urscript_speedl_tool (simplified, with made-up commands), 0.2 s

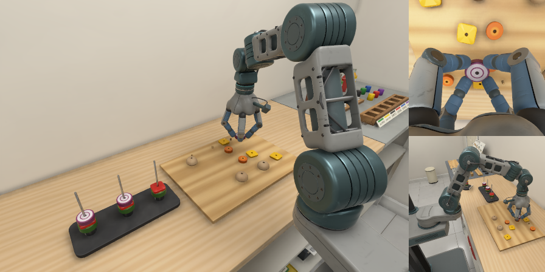R 128 426 718, 0 100 1, -99 0 14, 33, tips 0 -26 156, 27 0 156, 0 26 156, -25 0 156. Base. Camera 516, 0 52 86, 100 1 0

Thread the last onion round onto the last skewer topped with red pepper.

speedl(in_tool([0.182, 0.154, -0.066, 0.00, 0.00, 0.00]), a=5)
rq_move(227)
set_thumb([0.000, 0.000, 0.000])
set_index([0.000, 0.000, 0.000])
set_middle([0.000, 0.000, 0.000])
set_ring([0.000, 0.000, 0.000])
set_base([0.000, 0.000, 0.00])
